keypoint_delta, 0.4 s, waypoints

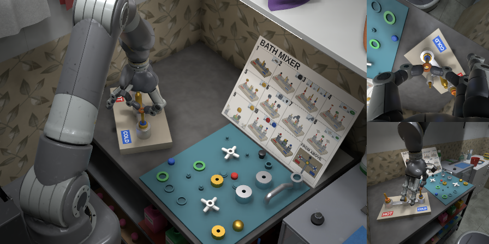R -127 1202 1264, 0 100 0, -88 0 47, 14, tips 0 -22 158, 30 100 174, 0 15 160, -30 106 172. Base. Camera 1343, 0 71 71, 100 0 0

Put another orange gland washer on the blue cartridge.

R500508500488500507511500495t500503499i500500500m500495498r500506496 B500500499
